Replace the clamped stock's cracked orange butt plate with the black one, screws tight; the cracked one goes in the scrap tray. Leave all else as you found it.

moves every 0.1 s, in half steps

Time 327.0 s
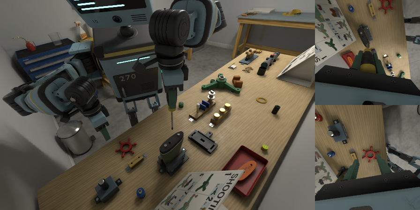C540 R434611342500600500437500578052e363574361 L505575339500600500493500600029e547531402

R503500500
hold
hold
hold
hold
hold
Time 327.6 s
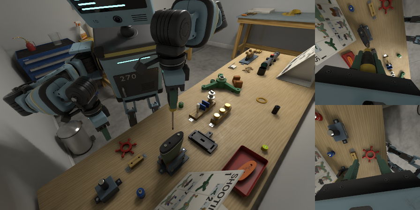C540 R435611342500600500437500578052e363574361 L505575339500600500492500600029e547531403

L521522504
L538540506500498500500
L531540504
L511526501
L500516500
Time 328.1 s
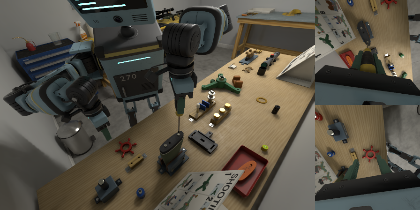C540 R435611342500600500437500578052e363574361 L511582340500600500492500600029e553534404

L497512500
hold
hold
hold
hold
